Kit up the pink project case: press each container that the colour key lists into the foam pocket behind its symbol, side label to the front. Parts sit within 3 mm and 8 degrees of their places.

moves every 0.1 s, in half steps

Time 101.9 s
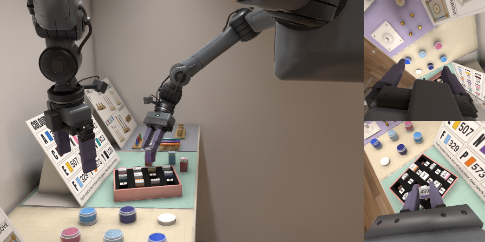C514 R471601566468576443412499548027e554499589 L443569448501598520432486572094e461471369

R535500453500464500500
R536500451499464499500e474480492
R535500453499464499500
R533500454500464500500
R535502453501464499500
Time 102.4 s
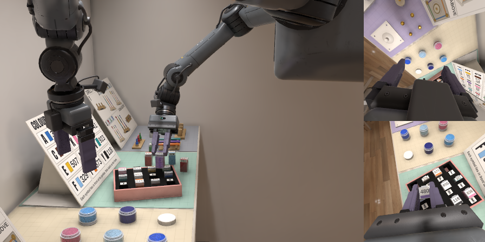C514 R481601553489575435401499515027e547495587 L443569448501598520432486572094e461471369

R536508454501464499500
R535514456500464500500
R528518466500470500500
R518516479500476500500
R510510490500486500500
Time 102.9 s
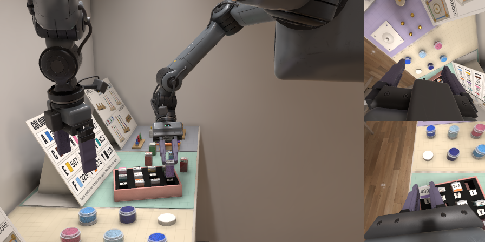C514 R489605543508576435401500487027e538494583 L443569448501598520432486572094e461471369

hold
hold
hold
R500514500
R501530499
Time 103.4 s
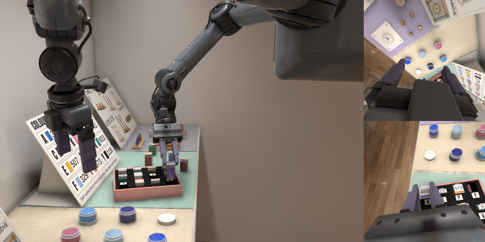C514 R490606542511576436401500483027e537495582 L443569448501598520432486572094e461471369

R501532496
R499528499
R499532501
R500538500
R500534500
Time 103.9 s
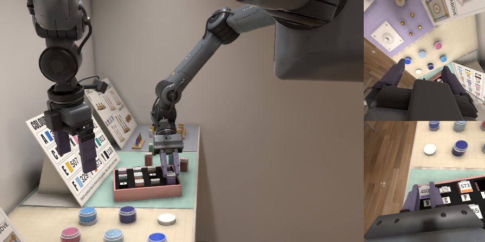C514 R490616542511576435401500483027e534502579 L443569448501598520432486572094e461471369

R500524500
R500512500
hold
hold
R500504500500502500510
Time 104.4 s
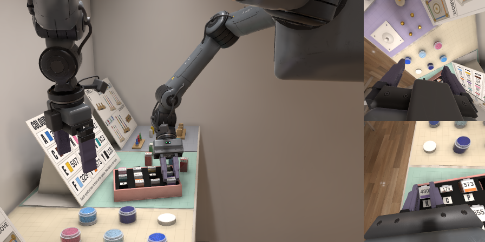C514 R490619542511575435401500483027e534504578 L443569448501598520432486572094e461471369

R500502500501502499508
hold
hold
hold
hold
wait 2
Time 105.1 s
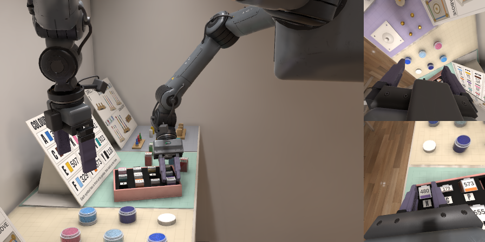C514 R490619542511576436401500484035e534504578 L443569448501598520432486572094e461471369

R501484504500502500500
R502470513500506500500
R506464545501512501500
R515466576501518501500
R521478596500520500500
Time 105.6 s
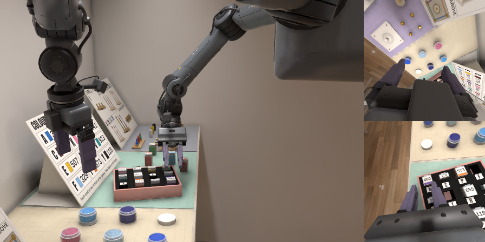C514 R492611554503576435400500495035e541498584 L443569448501598520432486572094e461471369

R521494602501520499503
R520502603501520499500
R521504604500520500500
R521508604501520501500
R519514602503520500500
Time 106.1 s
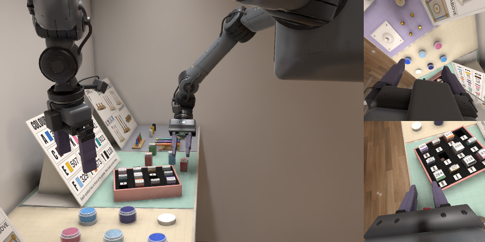C514 R498612584491577437401500514038e550500588 L443569448501598520432486572094e461471369

R514516580501518499500
R509512554501514499500
R506508528501508501500
hold
hold
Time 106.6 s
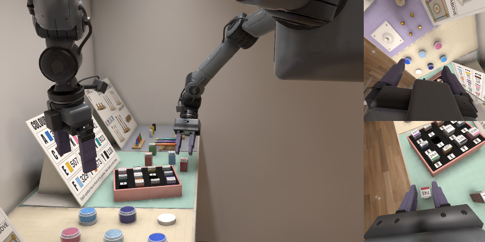C514 R500614594485577438403500523038e551505587 L443569448501598520432486572094e461471369

hold
R499514499
R499528499
R500530497
R500520500500500500484
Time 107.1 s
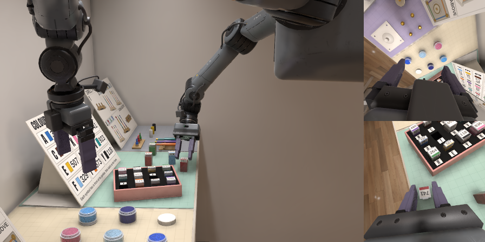C514 R500619594485577438403500523038e549510585 L443569448501598520432486572094e461471369

R500510500
R500504500
hold
hold
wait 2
R497480500501506499500
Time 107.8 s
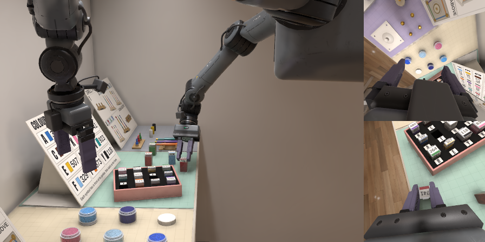C514 R500620594485577438403500523027e549511584 L443569448501598520432486572094e461471369

R496458499501514499490
R491438494500524500500
R487428485497532500500
R484438482497536500500
R483458480500536500500
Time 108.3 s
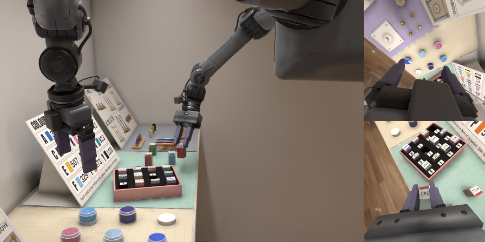C514 R497605591471578444411500546027e565497593 L443569448501598520432486572094e461471369

R483478480500536500500
R481492482499538501500
R483500483499538501500
R483500483500538500500
R483500483500536500500
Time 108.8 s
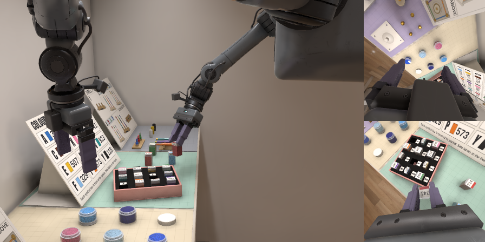C514 R492602586453578458434500575027e579496594 L443569448501598520432486572094e461471369

R484500485500536500500
R484500485500538500500
R486500483500538500500
R486500483501536501500
R487500485500536500500
